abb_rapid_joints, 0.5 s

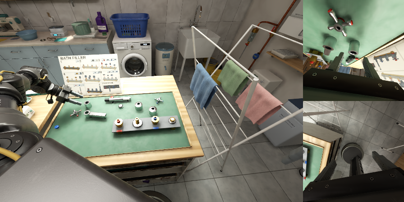R joints 159 38 -145 143 -50 28 -155, 340 -300 326, 0 0 -100, -42 -91 0, 110. L joints 68 75 -94 38 -61 59 11, 425 698 89, 43 -52 -74, 77 64 0, 58. Torso joints 815. Base. Camera 123 34 652, 63 29 -72, 42 -91 0
T_ROB_R: MoveAbsJ [158.6,37.6,-144.5,143.0,-49.8,28.3,-154.8], vmax, fine, tool0;
T_ROB_R: g_MoveTo 110.0;
T_ROB_L: MoveAbsJ [67.5,74.8,-94.4,37.7,-61.0,58.6,10.7], vmax, fine, tool0;
T_ROB_L: g_MoveTo 58.2;
Set_torso [814.9];
Set_base [0.0,0.0,0.0];

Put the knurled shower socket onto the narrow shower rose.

T_ROB_L: MoveAbsJ [71.6,78.0,-84.7,56.3,-69.4,24.8,21.8], vmax, fine, tool0;
